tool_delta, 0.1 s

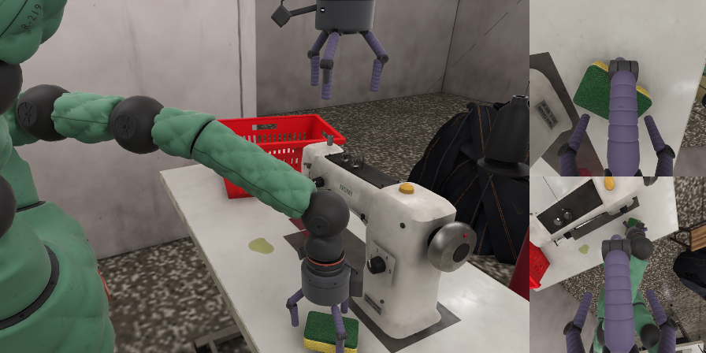R 115 126 590, 0 100 0, 54 0 -84, 102. L 111 545 505, 7 100 -2, -71 3 -71, 102. Camera 1329, 0 42 91, 100 0 0

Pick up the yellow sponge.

R500500500500500500500 L500499503500500500500
